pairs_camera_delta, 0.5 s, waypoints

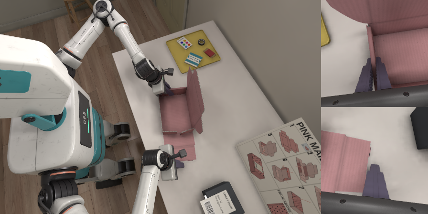R 92 263 804, 45 35 82, 10 90 -43, 0. L 52 -77 926, 44 30 85, 10 92 -38, 9. Base. Camera 863, -4 -38 -93

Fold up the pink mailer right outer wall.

R: position x=+0 y=-16 z=+9 rotation rx=+0.4 ry=-0.3 rz=-0.1 | L: position x=-1 y=+3 z=+8 rotation rx=+0.1 ry=-0.3 rz=+0.7 grip=-3 | base forward=+0 left=+0 turn_left=+0.0
